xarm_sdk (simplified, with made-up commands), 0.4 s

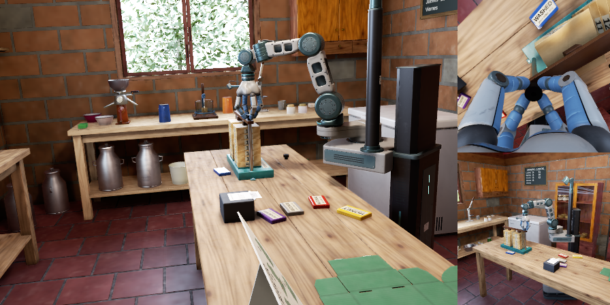R 475 293 300, 0 0 -100, -42 -91 0, 25, tips 0 -23 156, 23 0 157, 0 21 156, -21 0 157. Base. Camera -838 1658 567, 71 -66 -22, -69 -72 -5
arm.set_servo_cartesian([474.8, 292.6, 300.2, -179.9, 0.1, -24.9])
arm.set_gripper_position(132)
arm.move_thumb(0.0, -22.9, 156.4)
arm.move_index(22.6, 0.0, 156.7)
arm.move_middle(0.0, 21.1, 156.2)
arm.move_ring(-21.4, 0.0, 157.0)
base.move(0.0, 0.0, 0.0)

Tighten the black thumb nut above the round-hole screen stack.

arm.set_servo_cartesian([476.3, 291.2, 307.1, -179.8, 0.0, -25.4])
arm.set_gripper_position(273)
arm.move_thumb(0.0, -36.7, 157.0)
arm.move_index(35.4, 0.0, 156.6)
arm.move_middle(0.0, 35.5, 156.8)
arm.move_ring(-38.1, 0.0, 156.5)
base.move(0.1, 0.0, -0.1)
